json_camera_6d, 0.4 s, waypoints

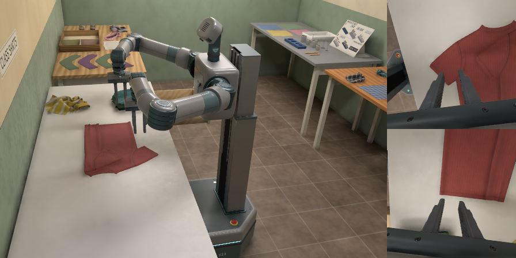R -408 -160 2038, -4 87 49, -97 9 -22, 34. L -261 6 1752, -4 87 48, -97 9 -24, 34. Base. Camera 1805, 4 -87 -49
{"right": {"position": [-0.408, -0.160, 2.038], "rotation": [0.236, 0.484, -0.843, -0.971, 0.086, -0.222], "gripper": 0.034}, "left": {"position": [-0.261, 0.006, 1.752], "rotation": [0.248, 0.479, -0.842, -0.968, 0.087, -0.235], "gripper": 0.034}, "base": [0.000, 0.000, 0.000]}

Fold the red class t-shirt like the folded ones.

{"right": {"position": [-0.395, -0.069, 2.095], "rotation": [0.245, 0.484, -0.840, -0.969, 0.083, -0.235], "gripper": 0.034}, "left": {"position": [-0.225, 0.093, 1.818], "rotation": [0.247, 0.479, -0.842, -0.968, 0.088, -0.234], "gripper": 0.034}, "base": [0.000, 0.000, 0.000]}
